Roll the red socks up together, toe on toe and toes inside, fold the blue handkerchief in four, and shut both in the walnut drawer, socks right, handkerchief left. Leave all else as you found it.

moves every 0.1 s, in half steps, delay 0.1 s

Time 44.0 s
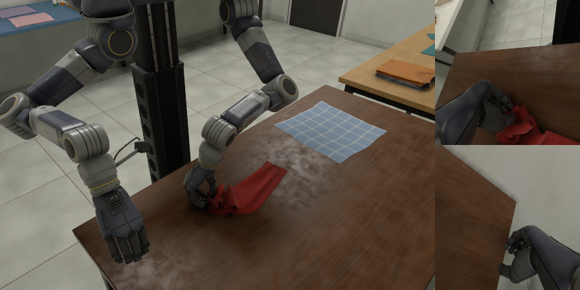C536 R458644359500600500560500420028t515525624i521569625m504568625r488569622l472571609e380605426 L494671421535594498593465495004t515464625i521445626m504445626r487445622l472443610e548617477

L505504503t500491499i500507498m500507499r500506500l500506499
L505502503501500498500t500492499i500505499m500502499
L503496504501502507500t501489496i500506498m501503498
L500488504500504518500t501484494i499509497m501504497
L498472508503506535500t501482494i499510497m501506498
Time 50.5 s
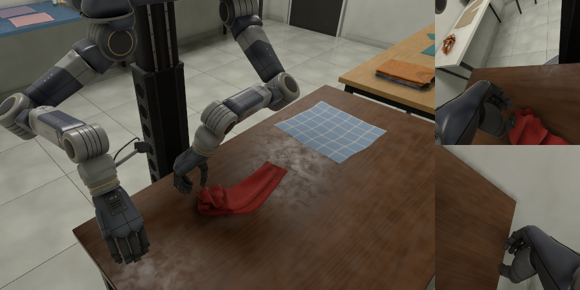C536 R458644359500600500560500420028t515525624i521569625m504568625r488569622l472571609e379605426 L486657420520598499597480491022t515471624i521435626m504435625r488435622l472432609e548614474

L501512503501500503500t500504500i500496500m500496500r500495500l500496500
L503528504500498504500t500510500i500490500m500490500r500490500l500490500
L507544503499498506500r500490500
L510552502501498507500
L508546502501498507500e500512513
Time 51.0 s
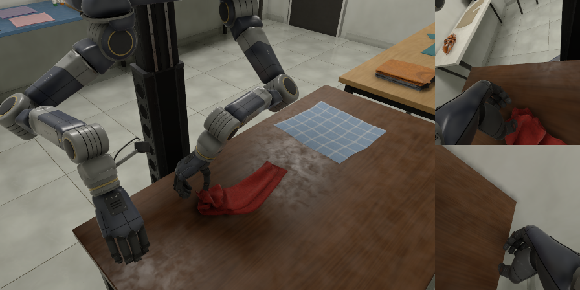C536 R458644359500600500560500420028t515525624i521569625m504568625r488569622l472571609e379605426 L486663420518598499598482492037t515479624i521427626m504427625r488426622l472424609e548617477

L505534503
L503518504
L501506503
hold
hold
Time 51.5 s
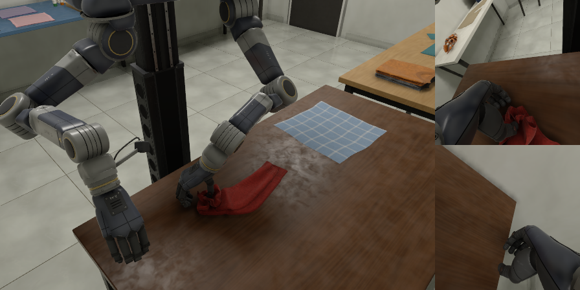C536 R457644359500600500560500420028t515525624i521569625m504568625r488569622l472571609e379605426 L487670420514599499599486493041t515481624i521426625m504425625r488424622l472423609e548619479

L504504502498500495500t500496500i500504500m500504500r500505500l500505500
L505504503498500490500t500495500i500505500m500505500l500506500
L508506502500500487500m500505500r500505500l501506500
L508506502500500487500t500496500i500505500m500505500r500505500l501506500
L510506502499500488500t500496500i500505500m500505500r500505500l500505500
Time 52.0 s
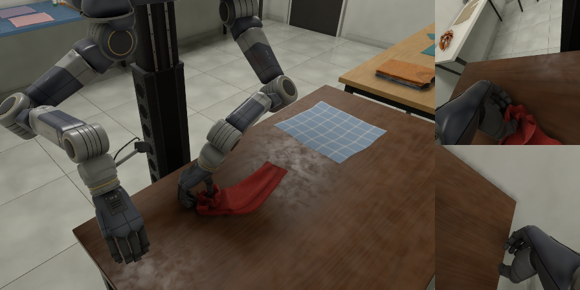C536 R457644359500600500560500420028t515525624i521569625m504568625r488569622l472571609e380605426 L488670420520598499598480493033t515477624i521429625m504430625r488429622l472429609e547618478

L510506502499500488500m500505500r500505500l500505500
L510506502500500487500t500497500i500504500m500505500r500505500l500504500
L508506502498500486500t500497500i500503500m500505500r500505500l500505500
L507506503499500488500t500497501i500503501m500505500r500506500l500504500
L507504503499500488500t499496500i500502501m500505500r500506500l500504500
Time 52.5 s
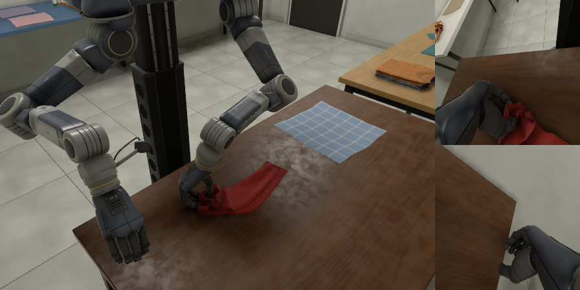C536 R458644359500600500560500420028t515525624i521569625m504568625r488569622l472571609e380605426 L489670420529596498595471493019t516472624i521437624m504438625r488438622l472437609e547616476

L510504502500500487500t499496500i500502501m500505500r500506500l500504500
L510504502499500488500t500494500i500503501m500505500r500506500l500504500
L508504502499500488500t500495500i500503501m500505500r500506500l500505500
L505504503498500490500t500494500i500504501m500506500r500506500l500505500
L505504503t500494500i500505500m500506500r500506499l500505500
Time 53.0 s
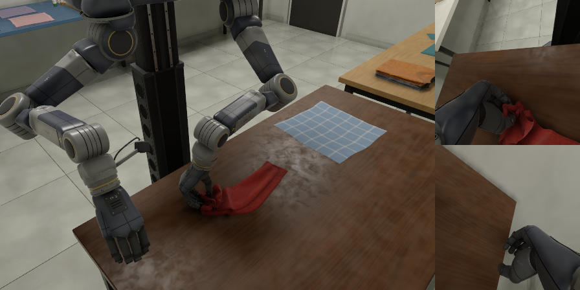C536 R458644359500600500560500420028t515525624i521569625m504568625r488569622l472571609e380605426 L491671420538592498592462494007t515466625i521444625m504445626r488447622l472443609e546615474

L505502503t500493500i500505500m500506500r500505499l500505500
L505498503500500500500t500492499i500506499m500506499l501505500
L507488503499496506500t500496499i500506499
L509466504495490520500t500489497i500505498
L512448503492484531500t500484496i499507498m501505498l500501500
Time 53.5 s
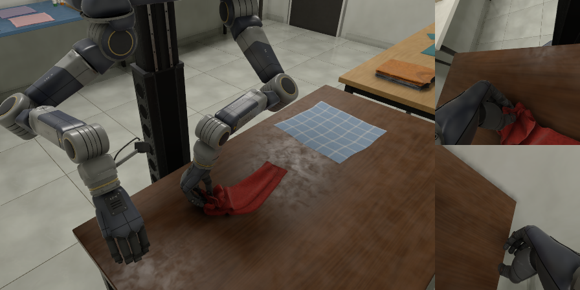C536 R458644359500600500560500420028t515525624i521569625m504568625r488569622l472571609e380605426 L492669420536593498593464496001t515466626i521449626m503451626r488452621l473450609e547615474

L520442505490480540500t501480494i499507497m501505497
L529448505489478546500t501480494
L538460505489474552500e523542586
L548472507488472554500
L557482507488474554500
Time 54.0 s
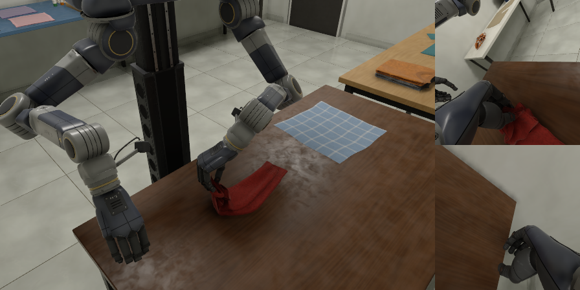C536 R458644359500600500560500420028t515525624i521569625m504568625r488569622l472571609e379605426 L498656420495599491598506518000t515463626i521448626m504450627r488453621l472451609e555624492

L558492508488474554500
L563508508489474552500
L563522508489476548500
L554538508491482538500
L541548506494488526500
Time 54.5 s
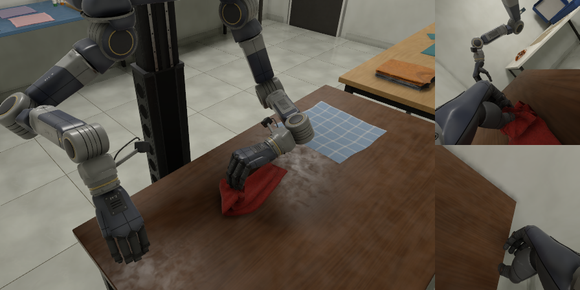C536 R458644359500600500560500420028t515525624i521569625m504568625r488569622l472571609e379605426 L513657421454585474577553536000t515463626i521448626m504449627r488453621l472451609e547636514

L529546505498492514500
L521534503498496508500
L509518504
hold
hold
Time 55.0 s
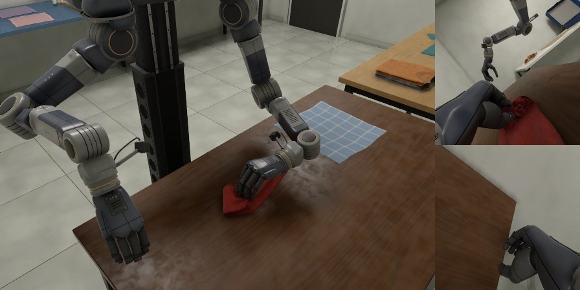C536 R458644359500600500560500420028t515525624i521569625m504568625r488569622l472571609e379605426 L518666421446579470569562538000t515463626i521448626m504449627r488453621l472451609e544637516

hold
hold
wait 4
L503498504503500495500t502485495i500508497m500506497r500499501l500499500
L506496505508498488500t501493497i500501499m500499498r499493501l499494501
L510494507511498481500t500504499i500492500m500489500r499484502l499488501
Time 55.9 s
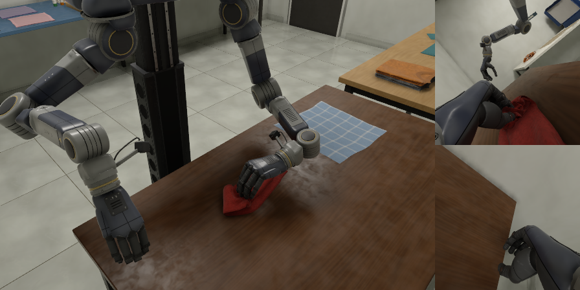C536 R458644359500600500560500420028t515525624i521569625m504568625r488569622l472571609e379605426 L519666422450582472571557540000t515462625i522447626m503449627r488451622l472449609e544637517

L512492508514500476500t500509499i499488499m501487498r500487500l500485500
L514490509515500472500t500510499i499488499m501488499r501493499l500488500
L513486510517500468500t500507500i500493500m500494499r500495499l501494499e532486493
L504472506519502465500t500502500i500498500m500498500l501497500
L491460500521506459500r500497500
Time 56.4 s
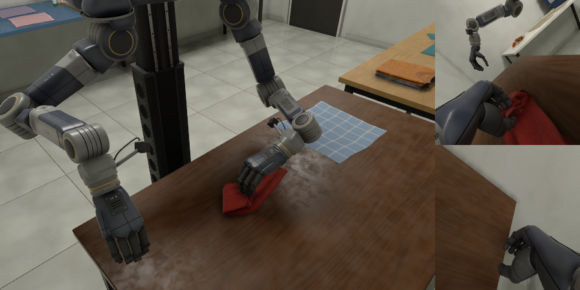C536 R458644359500600500560500420028t515525624i521569625m504568625r488569622l472571609e379605426 L523663424472595484582533546022t515471624i521434625m504434625r487437622l472434609e549635516

L464466492519518456500l500499500
L440476483517528455500
L424484479516536457500
L420490478513538458500
L433492484510530465500
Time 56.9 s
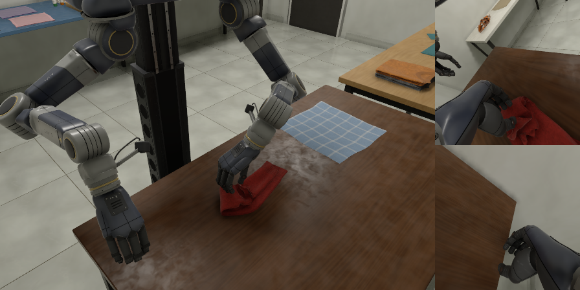C536 R458644359500600500560500420028t515525624i521569625m504568625r488569622l472571609e379605426 L510657420511599502596489527021t515471624i521435625m504435625r488435622l472433609e559623495

L451494490507522475500
L477498498504512486500
hold
hold
hold
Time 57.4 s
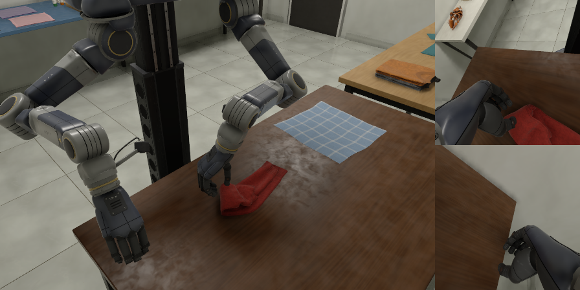C536 R458644359500600500560500420028t515525624i521569625m504568625r488569622l472571609e379605426 L502656418528596504595471513021t515471624i521435625m504435625r488435622l472433609e554614479

hold
hold
hold
hold
hold
L500508504501502503500t500502500i500498500m500499500r500498500l500498500
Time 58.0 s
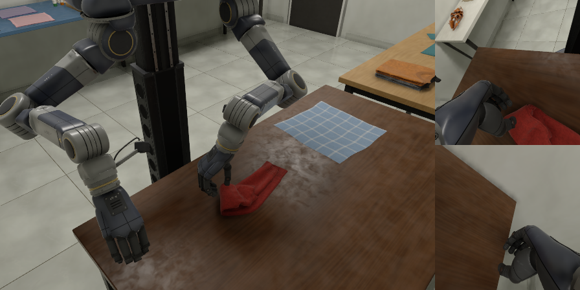C536 R458644359500600500560500420028t515525624i521569625m504568625r488569622l472571609e379605426 L502656418528596504595472513021t515471624i521435625m504435625r488435622l472433609e555614479

L502518505500504504500
L504532506499504506500
L506540507497506505500m500499500
L506544507497506505500
L506542507499506506500e500510513
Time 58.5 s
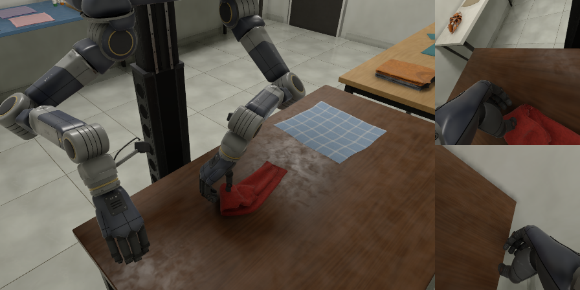C536 R458644359500600500560500420028t515525624i521569625m504568625r488569622l472571609e379605426 L503664419524597502597476509025t515473624i521433625m504433625r488433622l472431609e554618482

L504534506500506504500
L502524505498504504500
L500514504
hold
hold
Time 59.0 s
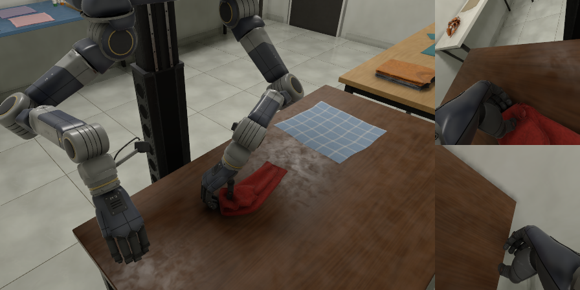C536 R458644359500600500560500420028t515525624i521569625m504568625r488569622l472571609e379605426 L503670420520598501598480506026t514474624i521433625m504433625r488433622l472431609e554620485

L501504503502500501500
Lt501499500
hold
L503504504500500500500t501496500i500503500m500504500r500504500l500504500
L503504504501500494500t501495500i500504500m500505500r500505500l500505500
L505504504502500487500i500504500m500505500r500505500l500505500
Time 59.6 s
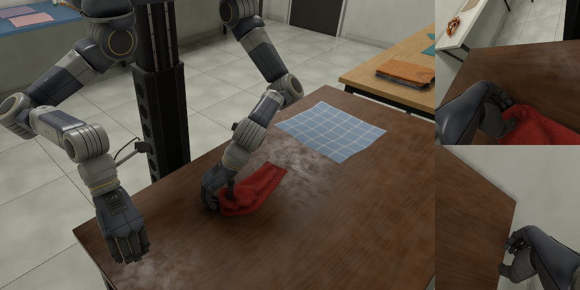C536 R458644359500600500560500420028t515525624i521569625m504568625r488569622l472571609e380605426 L503670419521598501598479506025t515473624i521434625m504434625r488434622l472432609e554620485

L505504504501500485500t500496500i500504500m500505500r500505500l500505500
L505504504501500485500t500496500i500504500m500505500r500505500l500505500
L505504504502500487500t500496500i500504500m500505500r500505500l500506500
L505504503502500487500t501496500i500504500m500505500r500505500l500506500
L505504503502500487500t501495500i500504500m500506500r500505500l500506500
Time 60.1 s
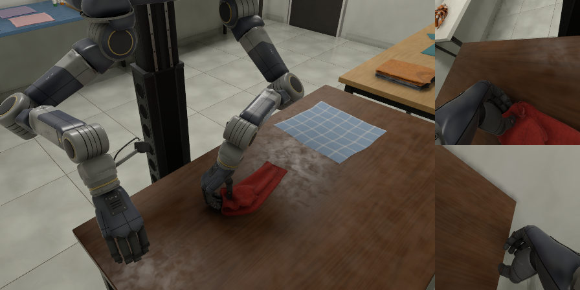C536 R457644359500600500560500420028t515525624i521569625m504568625r488569622l472571609e380605426 L505670420532595502594468506012t514468624i521440625m504441626r488442622l472441609e553618482

L505504503501500489500t501495500i500504500m500506499r500506500l501506500
L505504504502498492500t500494500i500505500m500507499r500506500l501506500
L505502504500498496500t500499499i500505500m500507499r500506500l501505500
L503500504499498502500i500506500m500507499r500505499
L505494504497494507500i500507499m500507499
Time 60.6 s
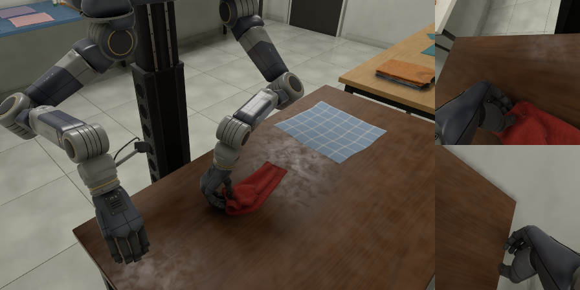C536 R457644359500600500560500420028t515525624i521569625m504568625r488569622l472571609e380605426 L506670420540592503591460506006t515467626i521445626m504447627r487450622l473450610e552616479

L508472506489484519500i500507498
L512454508483474532500t501490498i500503498m501503498
L517450510479468541500t501485497i499504498m501503497
L523456513475464543500t501482496i499506498m501504497
L528468515475464543500e489554608
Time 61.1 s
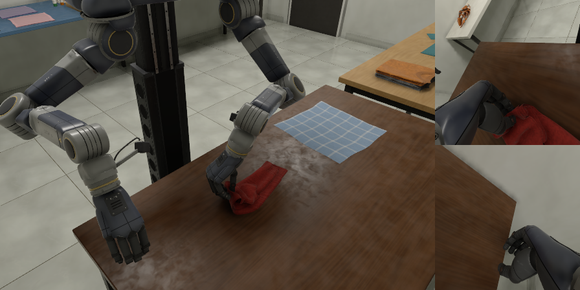C536 R458644359500600500560500420028t515525624i521569625m504568625r488569622l472571609e380605426 L507663421519598497595482525004t515468625i521449625m504450626r487453621l473451609e557623493

L533480518475464543500
L535486519477464544500t502485496i499509497m501507497
L539492521477464544500t502484495i499509497
L543502522476464542500
L544512523476466542500m500508497
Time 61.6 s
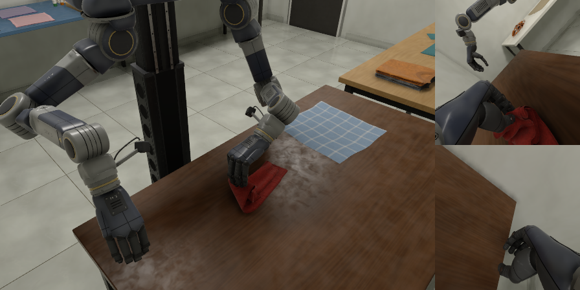C536 R458644359500600500560500420028t515525624i521569625m504568625r488569622l472571609e379605426 L515657424482595474578530555002t514466625i521449626m504449627r487453621l473451609e543638522

L543526522480470537500
L539538521485476528500
L528538515489484519500
L519530511495490511500
L510518507
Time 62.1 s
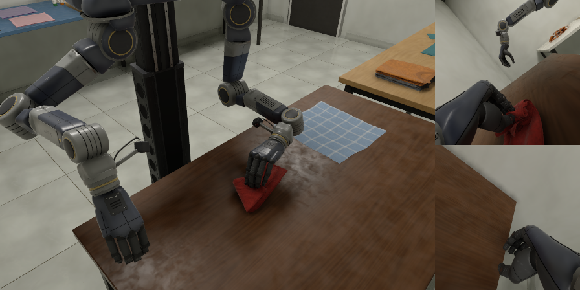C536 R457644359500600500560500420028t515525624i521569625m504568625r488569622l472571609e380605426 L525663428465580451549560563001t513465625i521449626m503450628r487453621l473451609e514642529

hold
L501500503500500500500
L501500503
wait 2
L502498505505500498500
L503496508510500494500t503490497i500503499m501502497r500496501l499496500
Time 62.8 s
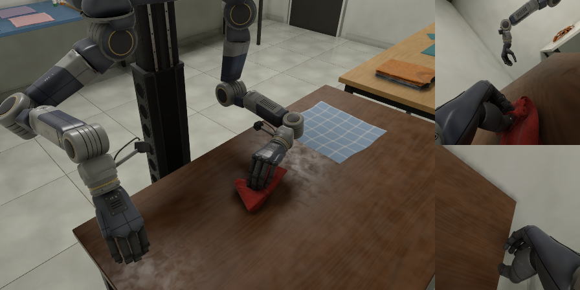C536 R458644359500600500560500420028t515525624i521569625m504568625r488569622l472571609e380605426 L526666428464579450546561564001t513465625i521449626m503450628r487453621l473451609e513642528

L506496510517500488500t502499499i500492501m501490500r500490501l498489500
L507494512521500483500t502505500i500487501m501487499r500485501l499481501
L509492513524500482500t502507499i500486499m501488499r500489500l500486500
L507490512524500482500t501507500i500492497m500493498r500493499l501493499
L506480512526500482500t500503500i500493498r500495499l501498499
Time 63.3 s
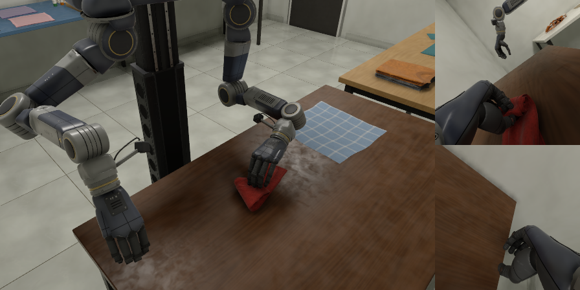C536 R458644359500600500560500420028t515525624i521569625m504568625r488569622l472571609e380605426 L528665431474590464553545573015t515469624i521439627m504438626r487440622l472435610e516643529

L502470505530502479500i500498500
L490468493532510475500i500500501
L478470481531520472500
L467478471527530471500
L460488463524536472500
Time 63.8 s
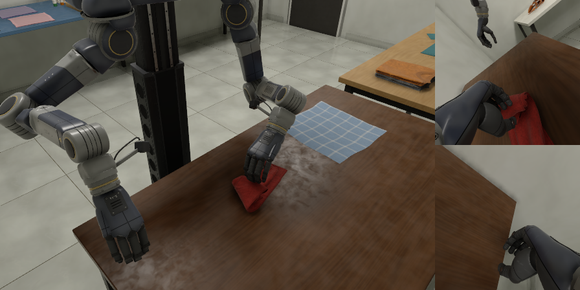C536 R458644359500600500560500420028t515525624i521569625m504568625r488569622l472571609e380605426 L527659431494599492565510576022t515472624i521435626m504435625r487435621l472433609e542639524

L455492459524538472500
L456492462522538473500
L464492469517532477500
L474494481512524484500
L486496491506512492500
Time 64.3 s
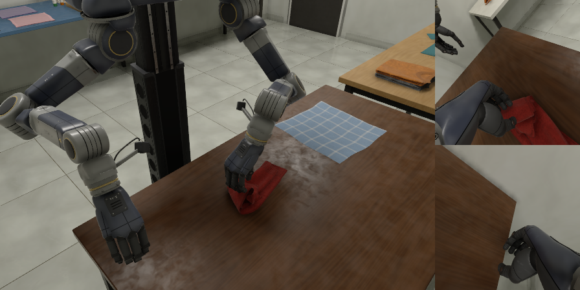C536 R458644359500600500560500420028t515525624i521569625m504568625r488569622l472571609e379605426 L517656422521597511584476549022t515472624i521435626m504435625r487435621l472433609e559622494

hold
L501498503499500502500
hold
hold
hold
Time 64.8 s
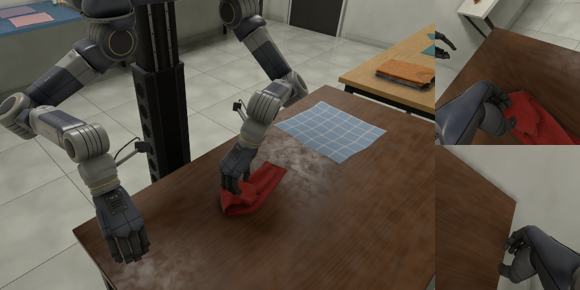C536 R458644359500600500560500420028t515525624i521569625m504568625r488569622l472571609e379605426 L516656420525596513586472543022t515472624i521435626m504435625r487435621l472433609e558620489

hold
L501500503
hold
L495500502499506502500t500502500i500498500m500498500r500498500l500497500
L481498502498518504500
L465498499497530505500l500498500e497488479
L450500498498544510500
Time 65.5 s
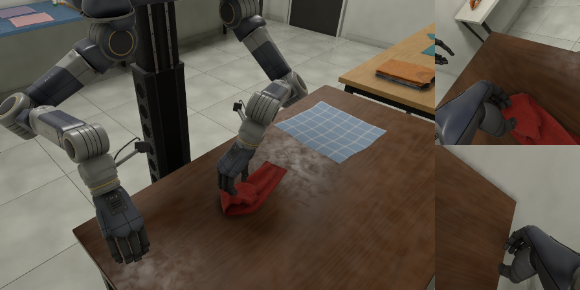C536 R458644359500600500560500420028t515525624i521569625m504568625r488569622l472571609e379605426 L512656420523597509591475532025t515473624i521433626m504433625r487433621l472430609e558619487

L452510499498544510500
L467528500497532505500
L484544501498516504500
L494552504
L500552504
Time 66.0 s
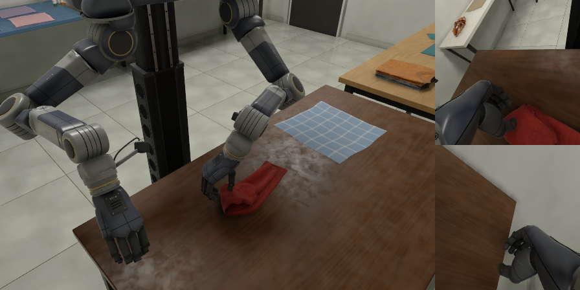C536 R458644359500600500560500420028t515525624i521569625m504568625r488569622l472571609e379605426 L504663419520598502598480509026t515474624i521433626m504433625r487433621l472430609e555619484

L501542503500500500500
L499526502
L501510503
hold
Li500499500
